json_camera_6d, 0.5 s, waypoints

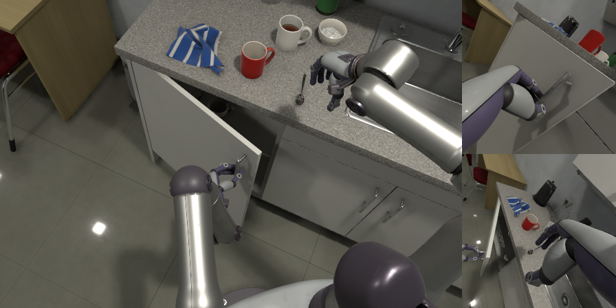R 224 -149 943, -5 47 88, -31 -84 44, 65, tips 17 10 137, 26 92 138, 5 92 138, -16 93 134. L 21 55 1310, 74 -37 56, 62 71 -34, 6, tips 17 -39 137, 23 -62 138, 5 -62 138, -13 -63 134. Camera 1911, 6 -48 -88
{"right": {"position": [0.224, -0.149, 0.943], "rotation": [-0.950, 0.249, -0.187, -0.308, -0.845, 0.438], "gripper": 0.065, "thumb": [0.017, 0.010, 0.137], "index": [0.026, 0.092, 0.138], "middle": [0.005, 0.092, 0.138], "ring": [-0.016, 0.093, 0.134]}, "left": {"position": [0.021, 0.055, 1.310], "rotation": [0.270, -0.601, -0.753, 0.616, 0.708, -0.344], "gripper": 0.006, "thumb": [0.017, -0.039, 0.137], "index": [0.023, -0.062, 0.138], "middle": [0.005, -0.062, 0.138], "ring": [-0.013, -0.063, 0.134]}}

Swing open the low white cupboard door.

{"right": {"position": [0.209, -0.150, 0.964], "rotation": [-0.848, 0.523, -0.080, -0.504, -0.752, 0.426], "gripper": 0.026, "thumb": [0.017, 0.029, 0.137], "index": [0.024, 0.072, 0.138], "middle": [0.005, 0.071, 0.138], "ring": [-0.014, 0.072, 0.134]}, "left": {"position": [-0.077, 0.119, 1.269], "rotation": [0.288, -0.577, -0.764, 0.522, 0.764, -0.381], "gripper": 0.000, "thumb": [0.017, -0.040, 0.137], "index": [0.024, -0.062, 0.137], "middle": [0.005, -0.062, 0.137], "ring": [-0.013, -0.064, 0.134]}}
